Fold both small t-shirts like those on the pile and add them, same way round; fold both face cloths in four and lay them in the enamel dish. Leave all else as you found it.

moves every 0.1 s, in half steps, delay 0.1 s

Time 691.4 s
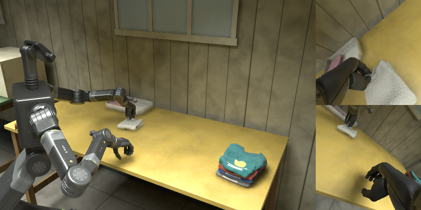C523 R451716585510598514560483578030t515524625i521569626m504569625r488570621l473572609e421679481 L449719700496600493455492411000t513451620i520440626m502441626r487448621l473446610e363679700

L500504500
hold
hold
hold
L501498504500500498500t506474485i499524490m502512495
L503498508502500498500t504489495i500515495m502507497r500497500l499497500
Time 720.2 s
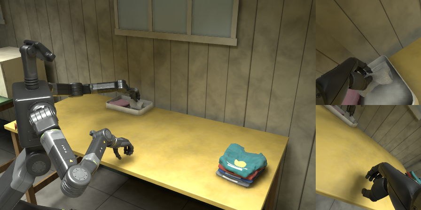C523 R451716585510598514560483578030t515524625i521569626m504569625r488570621l473572609e421679481 L454708757512597523457526414000t518453621i524437627m503442625r487448622l472446609e360668706

L508488519
L510490519
L510490519
L508492517
L506494515
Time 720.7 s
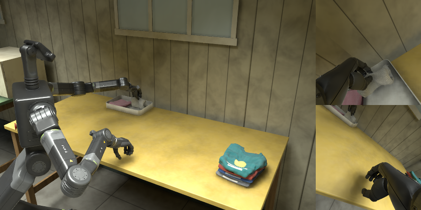C523 R451716585510598514560483578030t515524625i521569626m504569625r488570621l473572609e421679481 L457706762512597523456526414000t518453621i524437627m503442625r487448622l472446609e365666704

L506494513
L503496508
hold
hold
hold
hold
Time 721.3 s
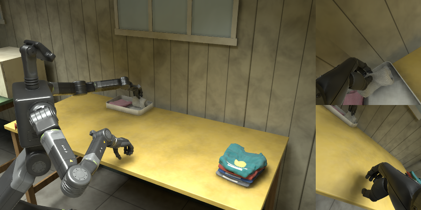C523 R451716585510598514560483578030t515524625i521569626m504569625r488570621l473572609e421679481 L458706764512597523457526414000t518453621i524437627m503442625r487448622l472446609e367665704

L500494500502500500500
L500488502502500498500
L501482504504500498500
L501480506506500497500
L503478506506500497500
L503476506508500497500
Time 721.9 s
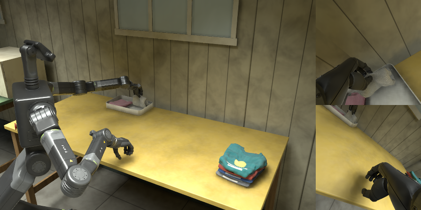C523 R451716585510598514560483578030t515524625i521569626m504569625r488570621l473572609e421679481 L459703765513595527457530415000t518453621i524437627m503442625r487448622l472446609e367664704

L503476506507500495500
L503478506507500495500
L503478508507500495500
L503478508509500495500
L503480506509500495500l500501500
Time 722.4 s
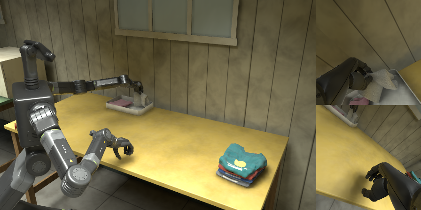C523 R451716585510598514560483578030t515524625i521569626m504569625r488570621l473572609e421679481 L460697767517593533458537417000t518453621i524437627m503442625r487448622l472446609e366663705

L503484506508500497500
L501488506506500497500
L501490504506500497500
L500492502
hold
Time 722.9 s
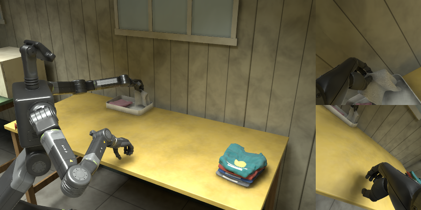C523 R451716585510598514560483578030t515524625i521569626m504569625r488570621l473572609e421679481 L461695769519591538459543419000t518452621i524437627m503442625r487448622l472447609e366663705

hold
hold
hold
hold
hold
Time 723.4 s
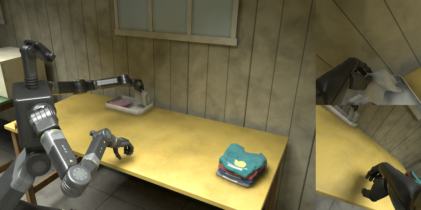C523 R451716585510598514560483578030t515524625i521569626m504569625r488570621l473572609e421679481 L461694769519590538459543419000t518452621i524437627m503442625r487448622l472447609e366663705

hold
hold
hold
hold
hold
hold
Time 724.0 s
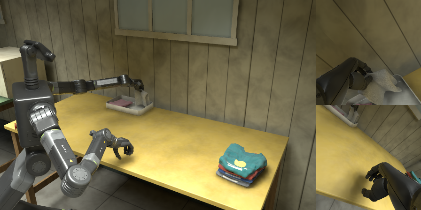C523 R451716585510598514560483578030t515524625i521569626m504569625r488570621l473572609e421679481 L461695769519591538459543419000t518452621i524437627m503442625r487448622l472447609e366663705

hold
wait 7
L498500500500504498500
L498502498502506498500e487498510
L496504499502508500500
L496502499504510499500
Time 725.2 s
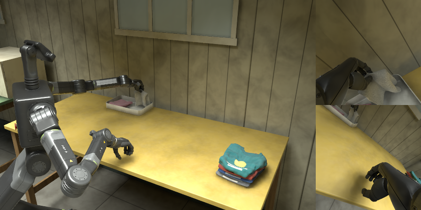C523 R451716585510599514560483578030t515524625i521569626m504569625r488570621l473572609e421679481 L461695769521590538457543421000t518452621i524437627m503442625r487448622l472447609e364663706

L498504498504512498500
L496508499504512498500
L496508497502510498500
L495508495502508498500
L493510491502506498500
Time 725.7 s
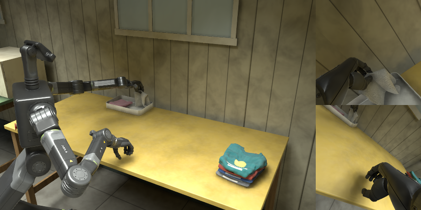C523 R451716585510598514560483578030t515524625i521569626m504569625r488570621l473572609e421679481 L461698768526589538450546426000t518452621i524437627m503442625r487448622l472447609e360665708

L491512489502506498500
L493512489502504498500
L493512491
L495510493500498500500
L495508495
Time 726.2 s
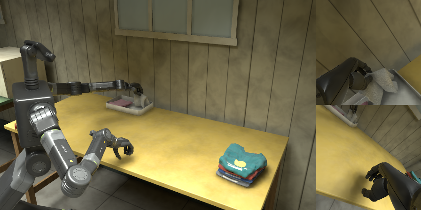C523 R451716586510598514560483578030t515524625i521569626m504569625r488570621l473572609e421679481 L459701766527588538449547428000t518452621i524437627m503442625r487448622l472447609e357667708

L498508496498496502500
L498506498498496502500
L500502498
hold
hold
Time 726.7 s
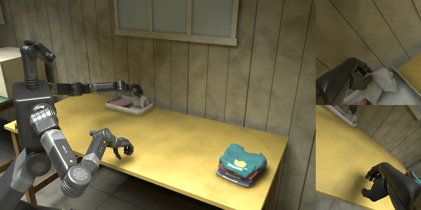C523 R451716586510598514560483578030t515524625i521569626m504569625r488570621l473572609e421679481 L459703766525589538450546426000t518452621i524437627m503442625r487448622l472447609e358668708

hold
L497494494498500500500
L495490491
L493486489496500502500
L491488489496500502500
L490486487496500502500
L490488485494500503500
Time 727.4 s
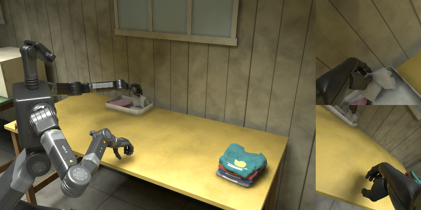C523 R451716585510598514560483578030t515524625i521569626m504569625r488570621l473572609e421679481 L458701763524590536450543425000t518452621i524437627m503442625r487448622l472447609e356667709

L490490483494500503500
L490492483495500505500
L490496483495500505500
L490496483494498503500
L490498485494498503500
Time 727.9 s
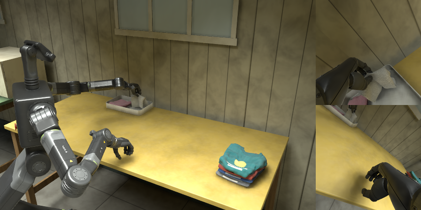C523 R451716585510598514560483578030t515524625i521569626m504569625r488570621l473572609e421679481 L456700759521593531448538423000t518452621i524437627m503442625r487448622l472447609e354666710

L490496485495498505500
L492496487494498503500
L493496489496498502500
hold
hold
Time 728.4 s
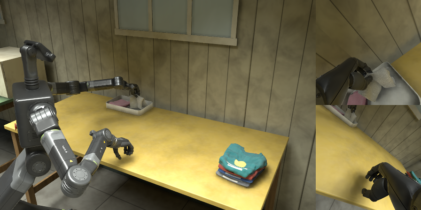C523 R451716585510598514560483578030t515524625i521569626m504569625r488570621l473572609e421679481 L454700756518594528449533421000t518452621i524437627m503442625r487448622l472447609e354666710

hold
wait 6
L500498502
L503498508502500498500
L505498511505500495500
L508498513505500495500
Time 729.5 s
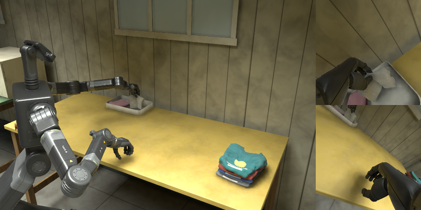C523 R451716585510598514560483578030t515524625i521569626m504569625r488570621l473572609e421679481 L454700757519594529449534421000t518452621i524437627m503442625r487448622l472447609e354666710

L508498513507500495500
L508496515507500495500
L508498517509500495500
L508498519509500495500
L508500519509500493500
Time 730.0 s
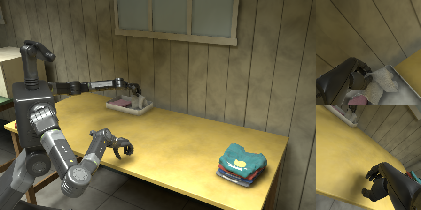C523 R451716585510598514560483578030t515524625i521569626m504569625r488570621l473572609e421679481 L457700762522591535451542424000t518452621i524437627m503442625r487448622l472447609e356667709

L508498519509500493500
L508498519511500493500
L510498519511500493500
L510500519511500493500
L510498517509500493500
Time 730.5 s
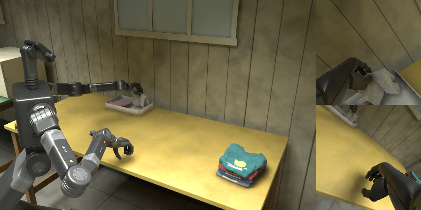C523 R451716585510598514560483578030t515524625i521569626m504569625r488570621l473572609e421679481 L460700767528586543454551427000t518452621i524437627m503442625r487448622l472447609e359669707

L506498515509500495500
L506498515509500495500
L506500513509500495500m502513494
L505500511509500493500
L505498509507500495500
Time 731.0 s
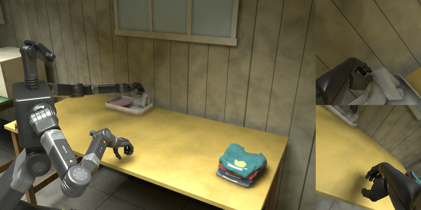C523 R451716585510598514560483578030t515524625i521569626m504569625r488570621l473572609e421679481 L462701772531581549456558432000t519452621i524437627m503442625r487448622l472447609e362670705

L505498507505500495500
L502496504504500498500
hold
hold
hold
